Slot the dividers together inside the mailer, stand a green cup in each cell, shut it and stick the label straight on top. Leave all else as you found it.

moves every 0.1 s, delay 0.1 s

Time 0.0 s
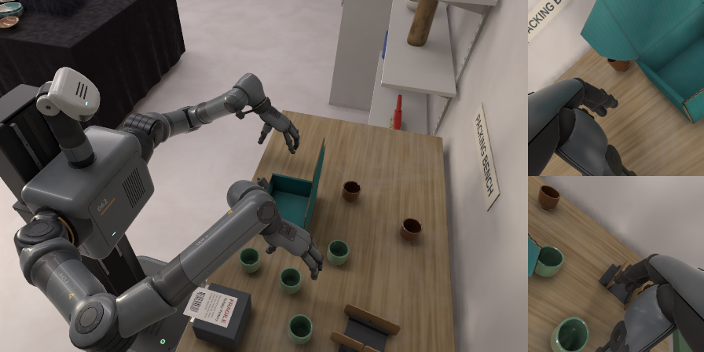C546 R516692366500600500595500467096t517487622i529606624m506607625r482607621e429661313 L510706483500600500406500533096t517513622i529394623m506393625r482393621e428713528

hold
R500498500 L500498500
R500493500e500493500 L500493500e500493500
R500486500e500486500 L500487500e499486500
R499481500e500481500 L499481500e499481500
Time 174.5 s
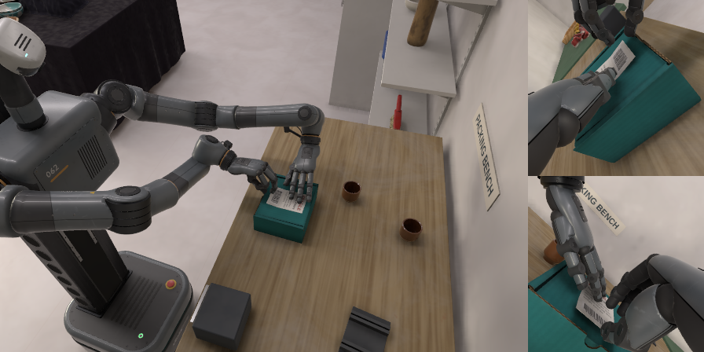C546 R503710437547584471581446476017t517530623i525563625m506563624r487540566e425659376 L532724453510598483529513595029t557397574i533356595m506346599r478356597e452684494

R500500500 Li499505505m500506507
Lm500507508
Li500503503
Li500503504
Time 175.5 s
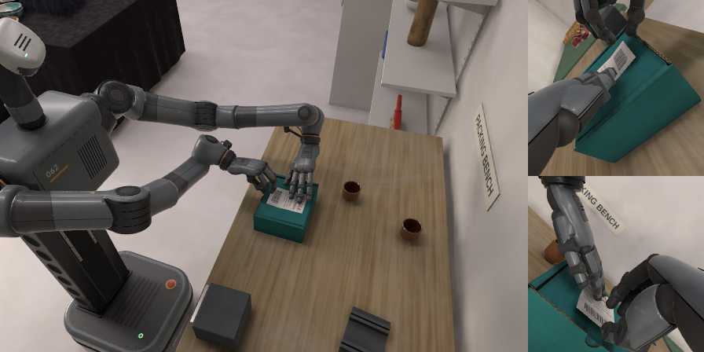C546 R503710437547584471581446476017t517530623i525563625m506563624r487540566e425659376 L532724453510598483529514595029t557397574i533357596m506346601r478356597e452684494

hold
R499500499t500494500i501507500m500507500 L501504501
R497498497t500489500i501512500m500512500 L501499501
R492495492 L500495501m500506506
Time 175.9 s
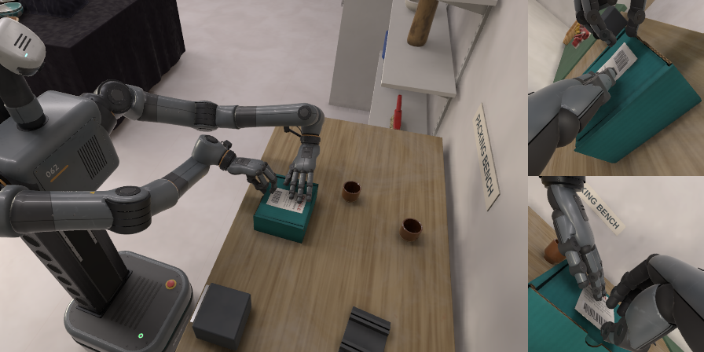C546 R502710437547584471581446476019t517529623i525564625m506564624r487540566e425659376 L532723453510598483530514595028t557397574i533358597m506347601r478356597e452684494

R485491487 L500491501
R480488479t500497500e502488472 L494490504m500505504
R477486470 L484492509i500498498m500503502
R475485462 L476497514i500496496m500496496
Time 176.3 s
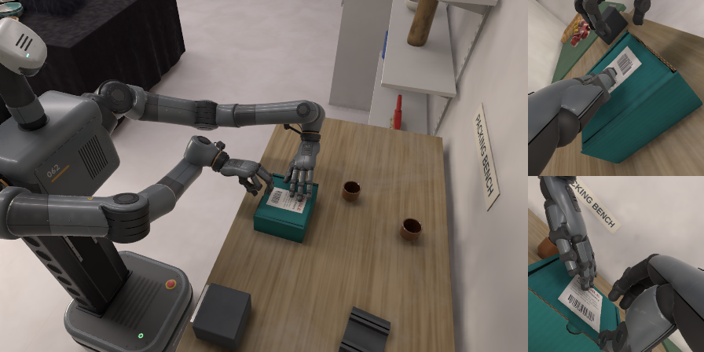C546 R495706429547584471581446476040t517519623i526575625m506575624r487540566e426655363 L530720455511598486530511595023t557397574i533362601m506354608r478356597e449686499

R474485457e493489452 L472501516m500494495
R475486455e490487453 L478505514i500498497m500495495e481509521
R478488457e488488457 L489511507m500498497
R483491465e488490466 L498513501
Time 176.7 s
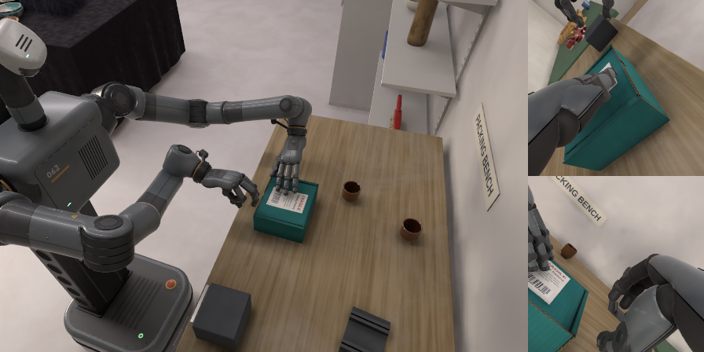C546 R484699411547583472581446477040t517519623i526575625m506575624r487540566e421649343 L520720461511598486529510595027t557397574i533358597m506348603r478356597e441690507

R489495476 L500515498m500499499
R494497487 L501511499i500501502m500501502
Li500501502m500501502
L500501500
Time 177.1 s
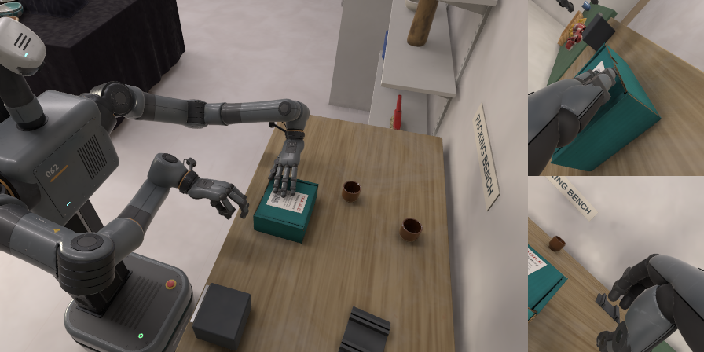C546 R479697402547583471581446476040t517519623i526575625m506575624r487540566e419648336 L520724461511598484529512595031t557397574i534355593m506344598r478356597e441691507

R501500500 L500492499i500503504m500504505
L499487495
L496488487i500502502m500503503
L493494481m500501500
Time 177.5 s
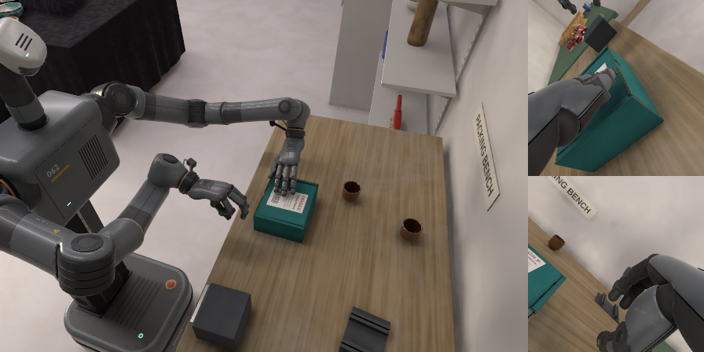C546 R480697402547584471581446476040t517519623i526575625m506575624r487540566e418648336 L520722460510598485529511595028t557397574i533357597m506347602r478356597e441690507

L493500480i500500499m500499499
L495505484i500499499
L497509492
L499511499
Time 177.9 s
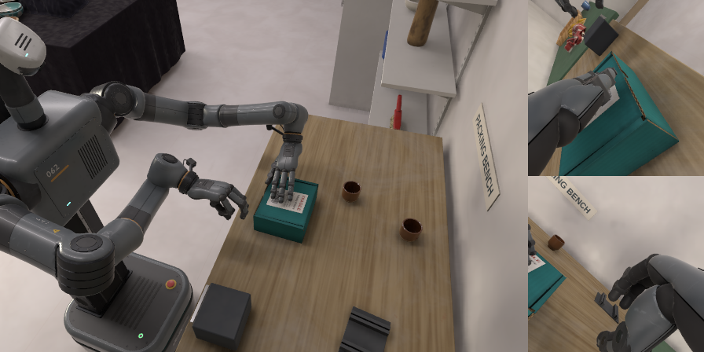C546 R480697402547583471581446476040t517519623i526575625m506575624r487540566e418648336 L517721452511598486530510595028t557397574i533358597m506347601r478356597e441692506

R500500501 L500511501
L500510501m500501501
L500508500
L500502500
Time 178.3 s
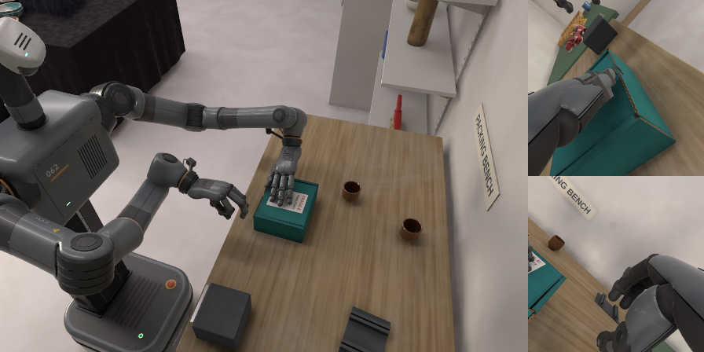C546 R479697403547583471581446476040t517519623i526575625m506575624r487540566e419648336 L517724452511598485529512595031t557397574i534355594m506344598r478356597e440693505

L499493500m500504505
L507487497i500503504m500504505
L521487493m500503504
R500500499 L530493491i500501500m500501500
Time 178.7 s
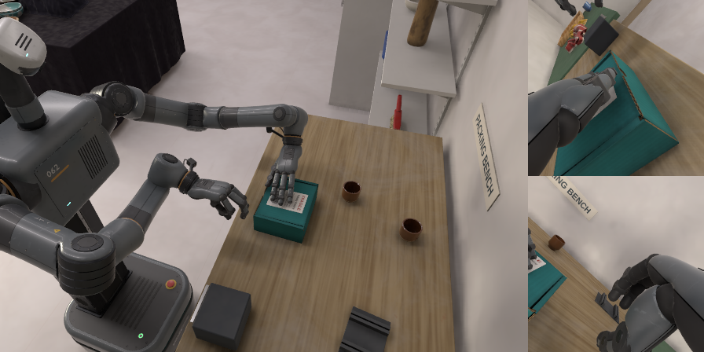C546 R480697403547583471581446476040t517519623i526575625m506575624r487540566e419648336 L518722452510598485529511595028t557397574i533357596m506347602r478356597e441692505

L532500491i500500499m500499499
L524504493
L511508497m500499499
R499499501 L502510499
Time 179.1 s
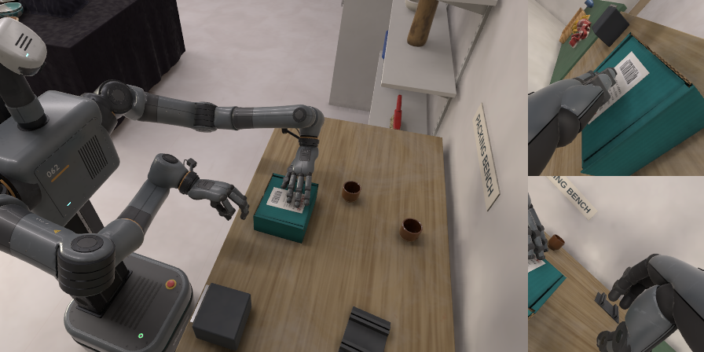C546 R480697402547584471581446476040t517519623i526575625m506575624r487540566e418648336 L530721448510598486530511595028t557397574i533358596m506347602r478356597e451685494

L499510501m500499499
L499510501i500501502m500501501
L500508500i500501502
L500502499i500502502m500504504
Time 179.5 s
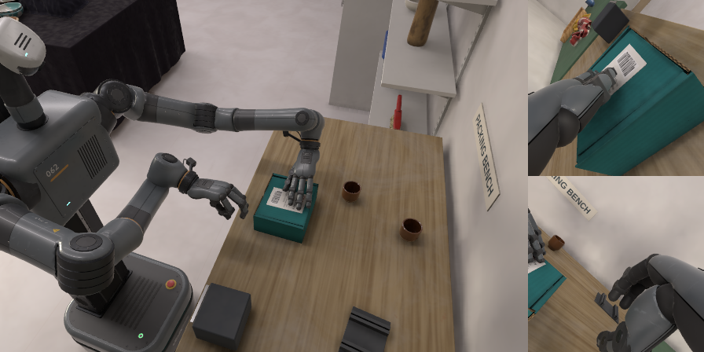C546 R479697402547583471581446476040t517519623i526575625m506575624r487540566e418648336 L531724448511598484529512595031t557397574i534355594m506344598r478356597e451685493

L499493499i500503504m500504505
L502488505i500503504m500504505
L505488515
L507493522i500501500m500500501
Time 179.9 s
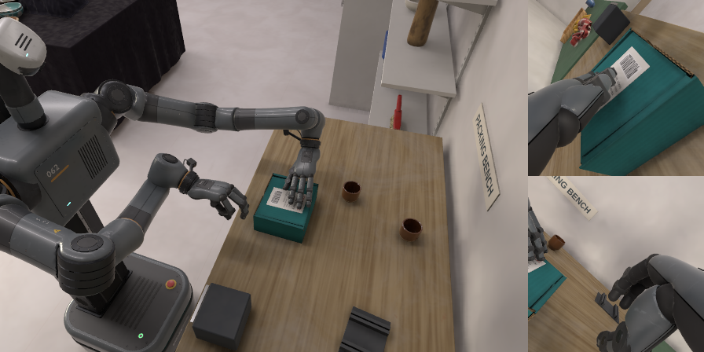C546 R480697402547584471581446476040t517519623i526575625m506575624r487540566e418648336 L531721448510598485529511595028t557397574i533357597m506347602r478356597e452684494

L508500525i500500499m500499499
L506505520i500499499
L503508509i500499499
L500511501
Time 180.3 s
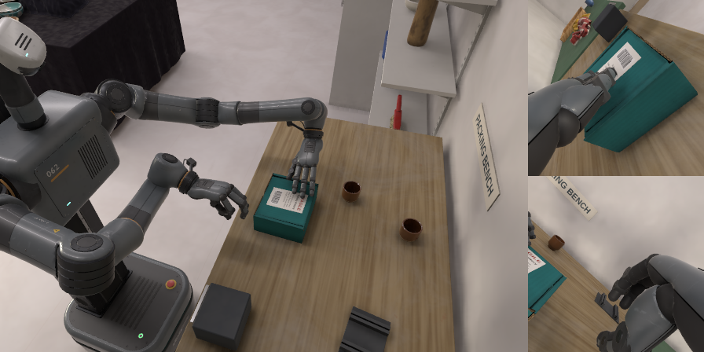C546 R480697402547583471581446476040t517519623i526575625m506575624r487540566e418648336 L535721458511598485530511595028t557397574i533357596m506347602r478356597e454680494

L499511499
L499510500
hold
hold
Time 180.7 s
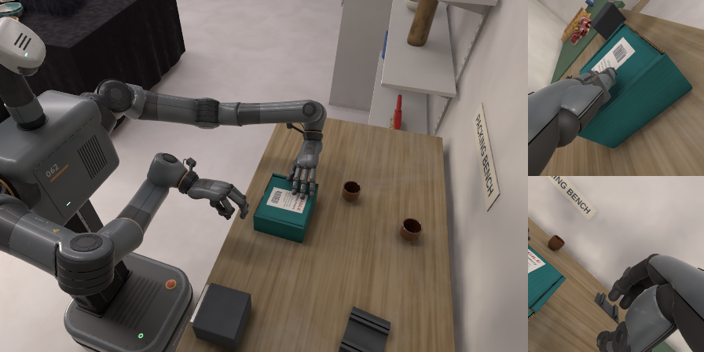C546 R479697402547583471581446476040t517519623i526575625m506575624r487540566e418648336 L535724458511598484529512595030t557397574i534356594m506345598r478356597e453681494

Lm500503504
L500505499m500504505
Li500502503
hold
L500503499i500503504m500505505
L500501499i499504505m500505506
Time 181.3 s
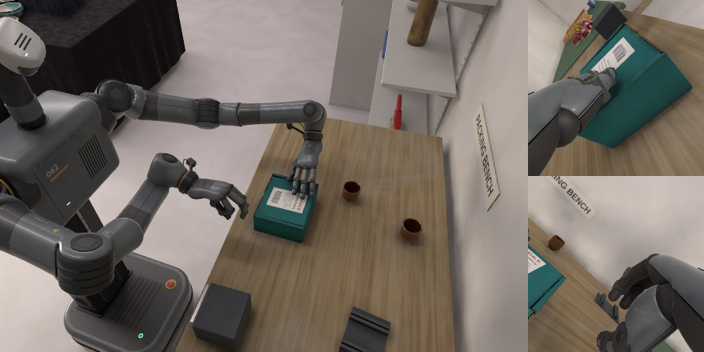C546 R479697402547583471581446476040t517519623i526575625m506575624r487540566e419648336 L535724458510598483529513595031t557397574i534355594m506344598r478356597e454681493

L500495500m500506507
L500489501i500503504m500506506
L499483506i500502503
L497479512i500499499m500501500
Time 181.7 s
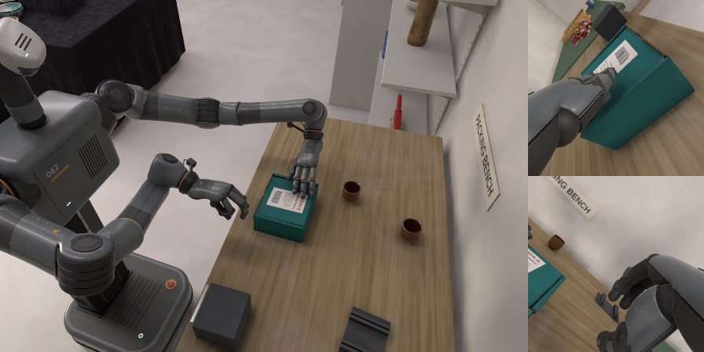C546 R480697402547583471581446476040t517519623i526575625m506575624r487540566e418648336 L535721458510598485530512595026t557397574i533359598m506350604r478356597e454680494

L494479522i500498497m500496497
L492480532
L491480538i500498498m500497497
L490480541i500498497
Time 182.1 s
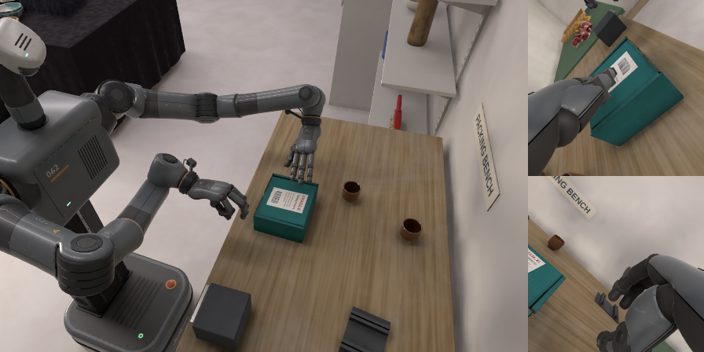C546 R480697402547583471581446476040t517519623i526575625m506575624r487540566e418648336 L532713467511598486530510595027t557397574i533359599m506348602r478356597e452679500

L490480540m500500499
L490482539m500501500e493487520
L492485532m500501500e494484519
L494489522500500501500m500497496e496487513
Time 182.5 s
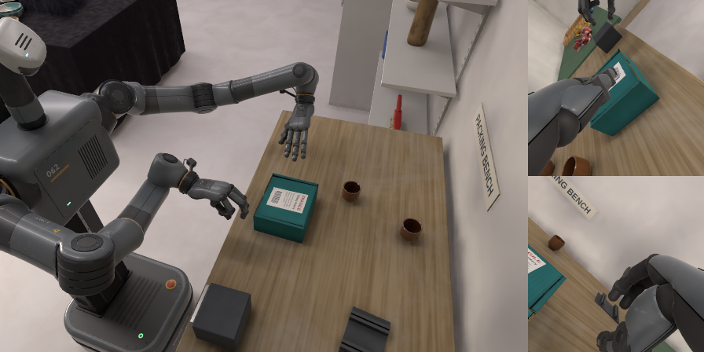C546 R480697402547583471581446476040t517519623i526575625m506575624r487540566e418648336 L528704485511598486530510595026t557397574i533360600m506350606r478356597e448675509

L497494512m500495494e498493506
R500500499
hold
hold
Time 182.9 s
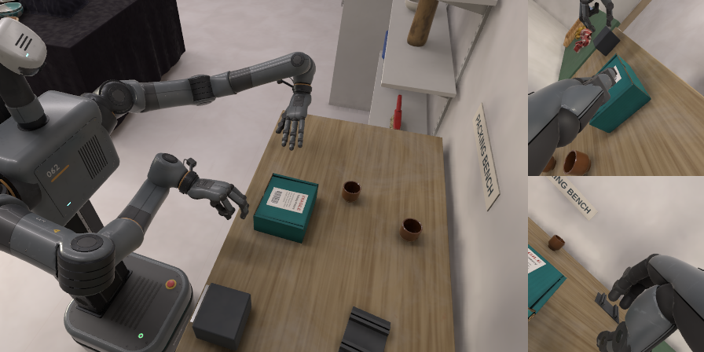C546 R480697402547583471581446476040t517519623i526575625m506575624r487540566e418648336 L527701491511598486530510595026t557397574i533360600m506350606r478356597e447671513

Lm500501500
R500500501 L500500501m500497496
hold
hold
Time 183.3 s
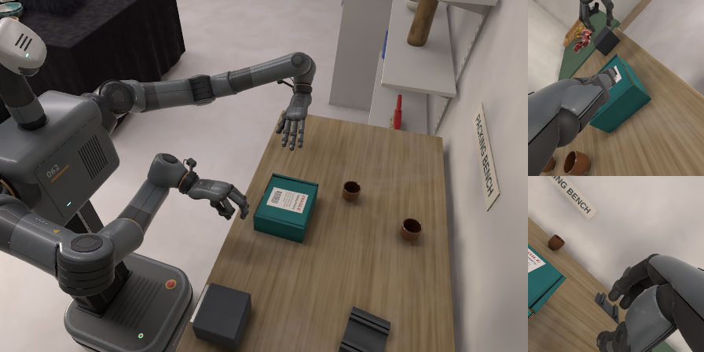C546 R480697402547583471581446476040t517519623i526575625m506575624r487540566e418648336 L527701491510598486530510595025t557397574i533360600m506352608r478356597e447671513

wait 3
Lm500501500
Lm500497496
hold
hold
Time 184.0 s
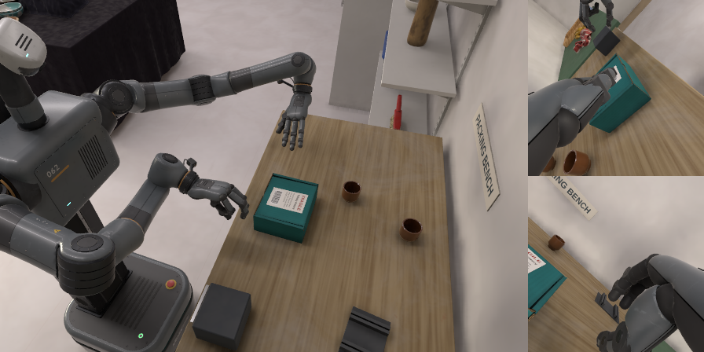C546 R480697402547583471581446476040t517519623i526575625m506575624r487540566e418648336 L527701491510598486530510595025t557397574i533360600m506352608r478356597e447671513

hold
hold
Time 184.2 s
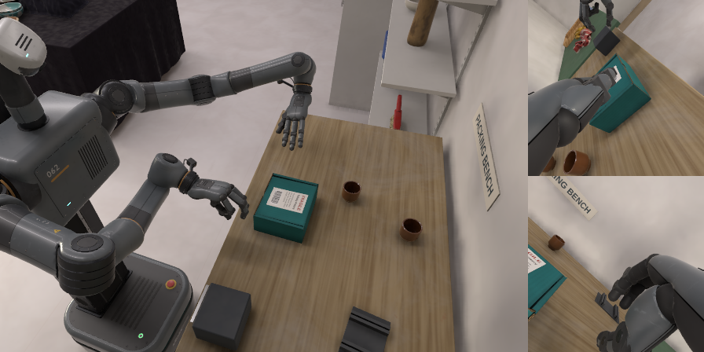C546 R480697402547583471581446476040t517519623i526575625m506575624r487540566e418648336 L527701491510598486530510595025t557397574i533360600m506351606r478356597e447671513

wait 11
Lm500501500
Lm500497496
Lm500496495
hold
hold
hold
Lm500501500
done
